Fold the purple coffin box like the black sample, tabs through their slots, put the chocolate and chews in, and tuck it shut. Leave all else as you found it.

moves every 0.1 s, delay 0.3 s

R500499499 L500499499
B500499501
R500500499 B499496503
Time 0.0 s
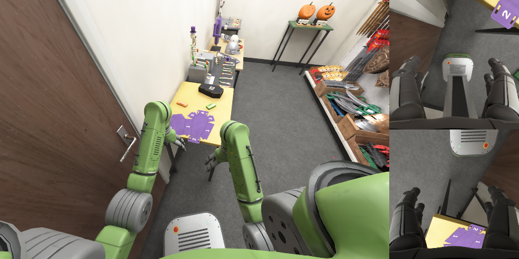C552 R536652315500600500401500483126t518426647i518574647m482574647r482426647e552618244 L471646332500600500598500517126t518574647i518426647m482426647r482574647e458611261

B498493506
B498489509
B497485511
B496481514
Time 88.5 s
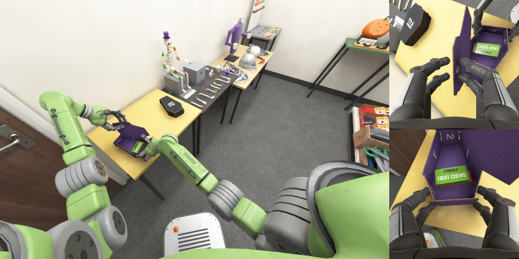C552 R434666341435571527539500592084t518449647i518549647m482547647r482453647e530625270 L404633362542584534496539408016t518516646i518484646m482484646r482516646e421601280

Rm500488498 Lt500489496i500515494m500515494r500484494
Li500512495m500511496
Rt500512499i500483498m500489499r500514498 Lt500505503i500493504m500493504r500506503
Rt500509500i500487499m500493499r500509499 Li500495503m500495503r500504502
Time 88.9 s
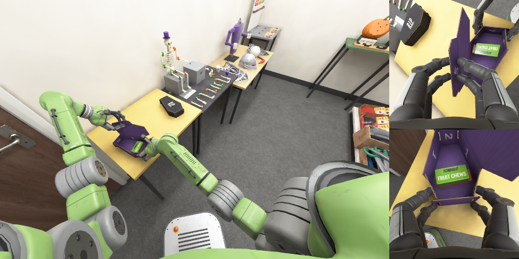C552 R434666341435571527539500592078t518453647i518547647m482543647r482455647e530625270 L404633362542584534496539408005t518511645i518490644m482490644r482511645e421601280

Rt500507500i500490500m500496500r500506500 Lt500499500i500503499m500503499r500496499
Rt500505500i500492500m500498500r500504500 Lt500491496i500513494m500513494r500487494
Rt500504500i500494500m500499500r500502500 Lt500489495i500515493m500515493r500485493
Rt500503500i500494500m500501500r500501500 Lt500502501i500497501m500497501r500502501
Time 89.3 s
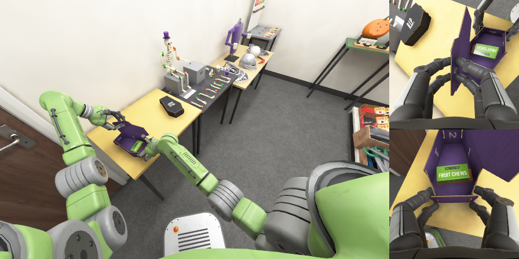C552 R434666341435571527539500592074t518455646i518545647m482540647r482459647e530625270 L404633362542584534496539408006t518512646i518489646m482489646r482511646e421601280

Ri500495500r500499500 Lt500499500i500502500m500502500r500496499
Rt500502500i500496500m500502500 Lt500495498i500509497m500509497r500490496
Rm500501500 Lt500492496i500514494m500513494r500486494
Lr500487494
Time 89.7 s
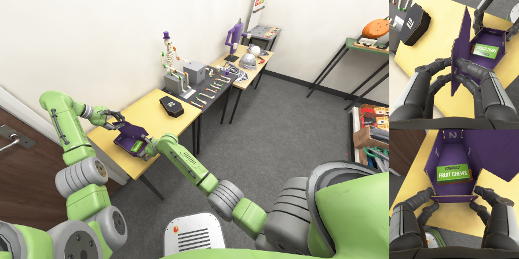C552 R434666341435571527539500592075t518454646i518546647m482541647r482459647e530625270 L404634362542584534496539408000t518508645i518493644m482493644r482508645e421601280

Rt500502500 Lt500493497i500511494
Ri500496500
hold
hold
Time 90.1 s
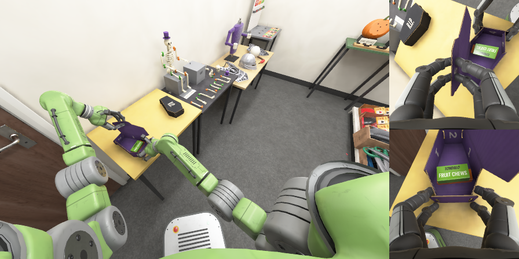C552 R434666341435571527539500592076t518454647i518546647m482542647r482459647e530625270 L404633362542584534496539408000t518508645i518494645m482493645r482507645e421601280

Rr500501500
Rm500499500
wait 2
Rm500501500 L497501496508496499500
Rr500499500 L493503493515492497500
L495504491518491496500
R501499498 L499505493519491496500
Rt500501500i500497500 L501506495520491496500
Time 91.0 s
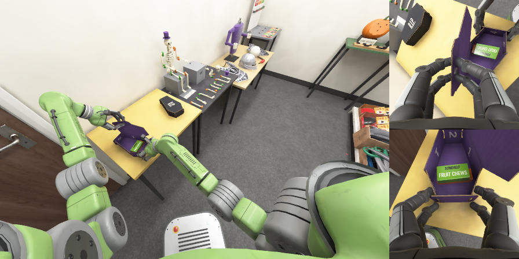C552 R434666341435571527539500592075t518454647i518546647m482541647r482459647e530625270 L403634362542582538498543410000t518508645i518494645m482493645r482507645e421604278

L501507496520491496500
L502508496519491496500
L502509496519491496500t500495498i500513494m500514493r500489495
L503510497520491496500
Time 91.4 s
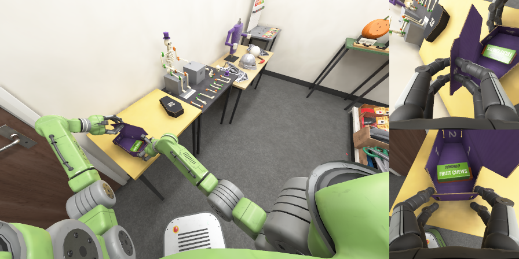C552 R433666341435571527539500592075t518455647i518546647m482542647r482458647e530625271 L402634361539565565512566426000t519507644i518493645m482492645r482507644e426618265

L503510498520491496500
L504511499519491496500
L504511500519490496500
L504511500520490496500m500513494
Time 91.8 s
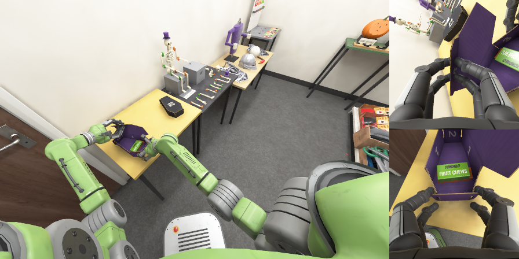C552 R433666341435571527539500592075t518455647i518546647m482542647r482458647e530625271 L403636360532541585524583450000t519507644i518493645m482492645r482506644e434629253

L504510500520490497500
L504510501519490497500
L504510501518491497500
L502508500511494498500
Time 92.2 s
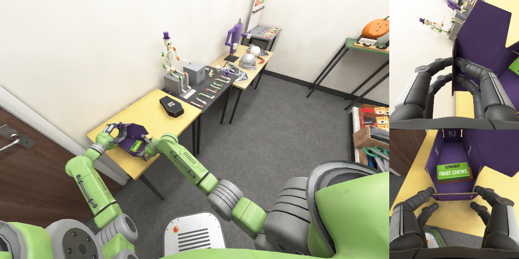C552 R433666341435571527539500592075t518455647i518546647m482542647r482458647e530625271 L404638360522513597534592480000t519507644i518493644m482493644r482506644e443637244

L501504499502498499500
L499499498492504501500
R501499499 L497496496484509503500t500496499i500509496m500509496r500491496
L495494496480511503500t500499500i500503499m500503499r500497499
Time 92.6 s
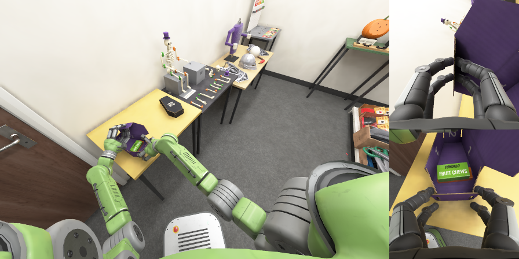C552 R433666341435571527539500592075t518455647i518546647m482542647r482458647e530625271 L405640361510489599538592507000t519507644i518494644m482494644r482507645e448642240

L495493496478511504500t500500499i500499500m500499500r500501500
L496493497477511504500t500501499i500499500m500499500
L496493499476511504500t500499500i500501500m500501500r500499500
L497493501476511505500t500499500i500501500m500501500r500500499
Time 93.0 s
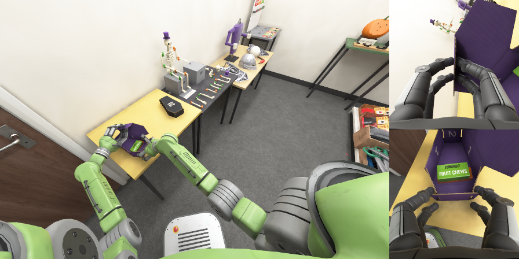C552 R433666341435571527539500592075t518455647i518546647m482542647r482458647e530625271 L404639360520507598535593486000t519508645i518494644m482494644r482507645e445639243

L497492500478510505500t500503500i500497500m500497500r500503500
L494488490486506503500t500512500i500488500m500489500r500512500
L492483483493503502500t500513501i500486501m500487501r500513501
L496481491490505503500t500509501i500490501m500490501r500509501
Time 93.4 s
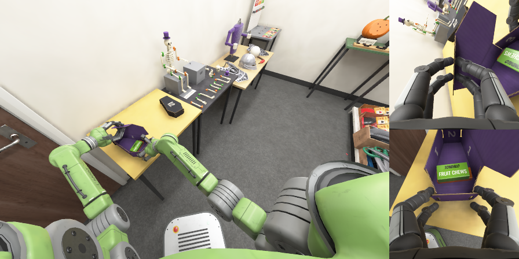C552 R434666341435571527539500592075t518454647i518545647m482542647r482458647e530625271 L402637359534541585524583450000t519508645i518492645m482492645r482508645e434630253

L501480505483508504500t500503501i500496501m500495501r500504501
L503482512479509505500
L503485514478509505500
L504488513478509505500
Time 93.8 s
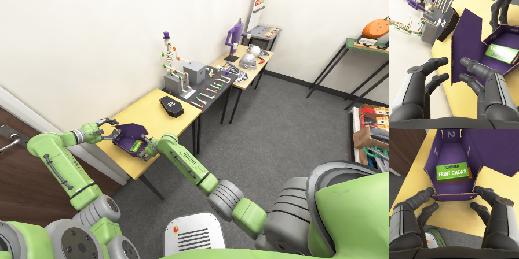C552 R434666341435571527539500592075t518454647i518545647m482542647r482458647e530625271 L400630355539559570515571432025t519521646i518479646m482480646r482520646e425618263

L504492512478509505500
L504497511478509505500
L503500511478509506500
L504504512479509506500
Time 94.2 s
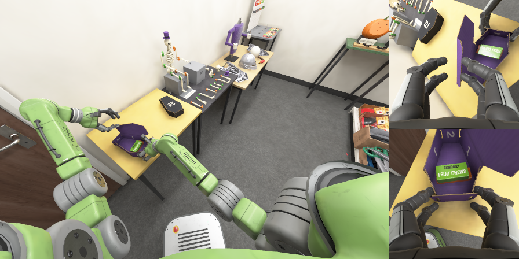C552 R434666341435571527539500592075t518454647i518545647m482542647r482458647e531625270 L401626360542578545502549413026t519521646i518479646m482479646r482521646e420604275

L504506512481508505500
L503503507488505504500
hold
hold
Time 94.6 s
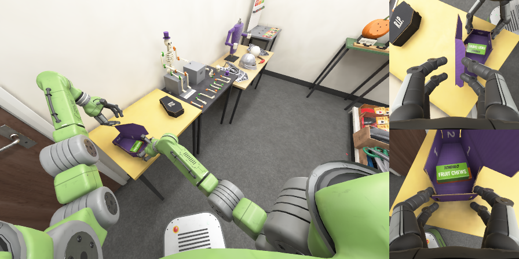C552 R434666341435571527539500592075t518454647i518545647m482542647r482458647e531625270 L402627364541591511487518402026t519521646i518479646m482479646r482521646e417584293

hold
hold
hold
hold
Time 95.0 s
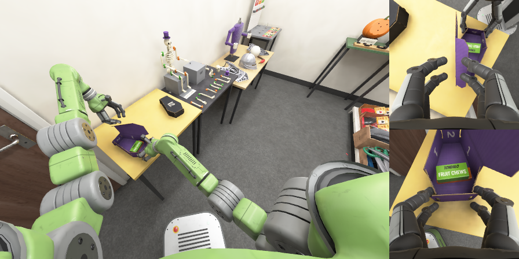C552 R434666341435571527539500592075t518454647i518545647m482542647r482458647e531625270 L402628365538593499482506402026t519521646i518479646m482479646r482521646e416578299

hold
hold
L499506500500497500500
L497512500500496500500
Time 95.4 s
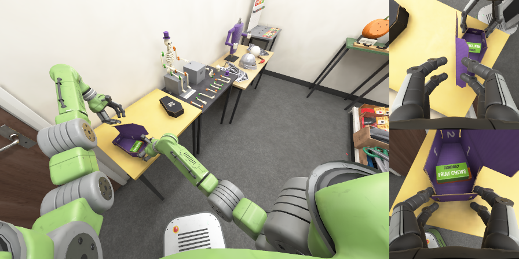C552 R434666341435571527539500592075t518454647i518545647m482542647r482458647e531625270 L402628366538593499482506402026t519521646i518479646m482479646r482521646e417578299

L497512493500500500500e498514496
L499507486501504500500e500513493
L500506482500507501500
L500505482500508502500
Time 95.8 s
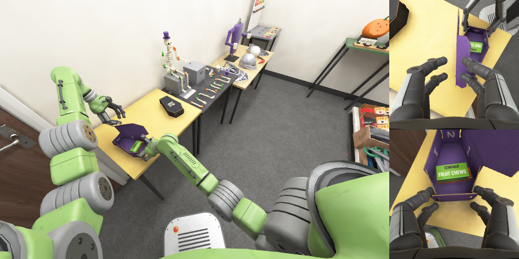C552 R434666341435571527539500592075t518454647i518545647m482542647r482458647e530625270 L401631366538592500485506401026t519521646i518479646m482479646r482521646e416580299

L500506482500507502500t500501501
L500507483500507502500
L501509484501507502500t500502501
L501510484501506503500
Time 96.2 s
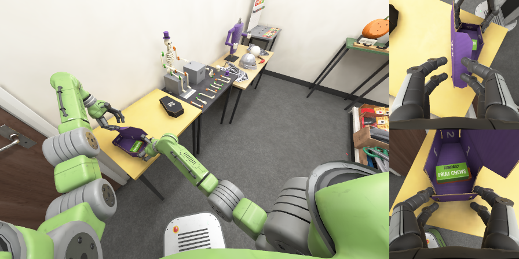C552 R434666341435571527538500592074t518454647i518545647m482542647r482458647e531625270 L400634359536593497475507403025t519520646i518479646m482479646r482521646e417585294

L501510485501506503500
L501512486501506503500i500498501r500501501
Rm500501500 L502514488501506504500
L502515489502505504500i500494503e508516490
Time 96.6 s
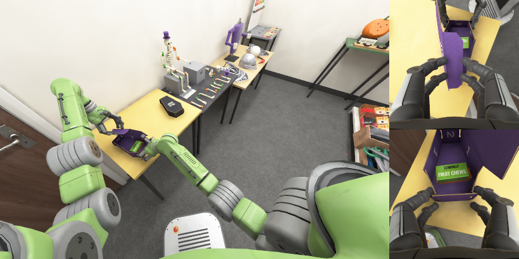C552 R434666341435571527538500592074t518454647i518545647m482542647r482458647e531625270 L400638353533594496467507406025t519521647i518480646m482479646r482520646e419589290

L502513492505502501500i500492504e506515487
L503510495509499498500i500490504e503515484
L504509497512497495500i500489504e502516480
Ri501495500m500499500r500501500 L503508498514497494500i500491502
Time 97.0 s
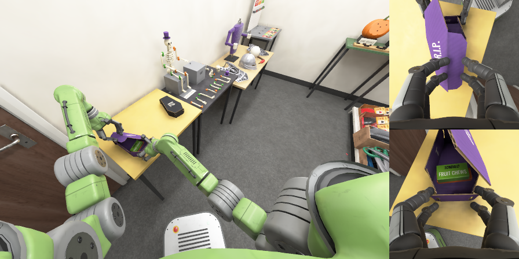C552 R434666341435571527539500592075t518455647i518546647m482542647r482458647e530625270 L399644347527596496458509410021t519522647i518485644m482479646r482521647e422597284

Rt500502500i501494500m500498500 L503506500511498495500t500499499i500500499r500498499
Ri501494500r500502500 L504505502506498497500i500503499m500501501
Ri501494500r500501500 L505505504502499500500t500498500i500504499
Rt500501500i501495500 L506505505498501501500t500498499i500504499m500501500r500495498
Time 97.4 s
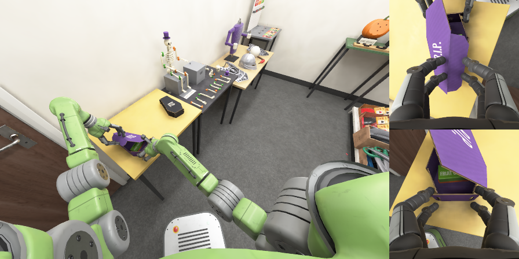C552 R434666341435571528539500592076t518455647i518547647m482543647r482458647e530625270 L400647347533594512462525411031t519523647i518475648m482478646r482523647e423603277

Ri501495500m500501500r500499500 L506504506495502503500t500493498i500509497m500509498r500489497
Ri501495500 L506505505494502504500t500492498i500509497m500510497r500487496
Ri501496500 Lt500492498i500509497m500510497
Ri501496500 L503502501498500501500t500495499i500504499r500492498
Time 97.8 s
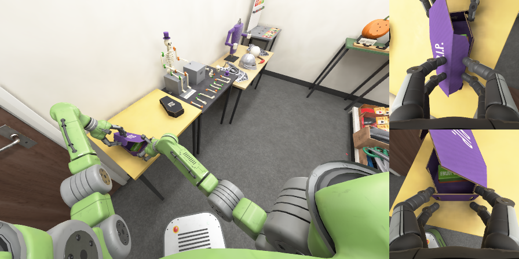C552 R434666341435571528539500592076t518455647i518547647m482541647r482459647e530625270 L401649349534593517463529412029t519523647i518478647m482477647r482524647e424605276

Ri501496500m500501500r500499500 Lm500505499r500495499
Ri501496500
Ri501496500 L502501500500500500500t500498499i500498501m500502500r500499499
L502504501501505502500t500499500i500497501m500501500r500500499
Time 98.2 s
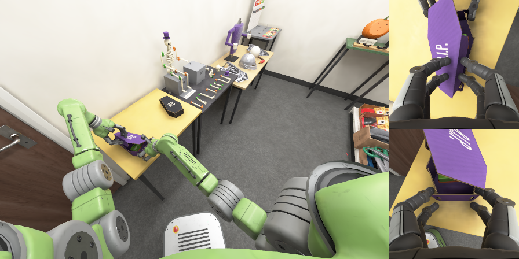C552 R434666341435571528539500592076t518455647i518547647m482542647r482459647e530625270 L402650350531594511460523411017t519519646i518486644m482482645r482516645e424604279

L502507500504509504500t499500500i500496501m500499500r500501500
Ri501495500 L502508499508506502500i500496501
Ri501494500m500499500r500501500 L501509496510502499500t500500499m500498501r500500501
Rt500502500i501493500 L501511495510501498500t500501500m500498501r500500501
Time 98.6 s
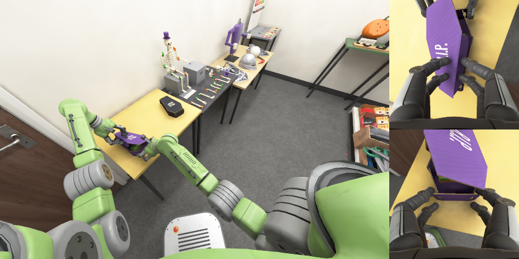C552 R434666341435571528539500592077t518455647i518548647m482542647r482458647e530625270 L402651350529595511455524414020t519520646i518484645m482482645r482518645e424605279

Ri501493500m500498500r500502500 L501512495509501499500t501500500m500500501r500499500
Ri501493500m500499500r500501500 L501506498503501503500t500496499i500505499m500505499r500493498
Rt500501500i501494500 L502502499495501507500t500494498i500507498m500507498r500492497
Ri501495500m500501500r500499500 L502501500490502510500r500493498
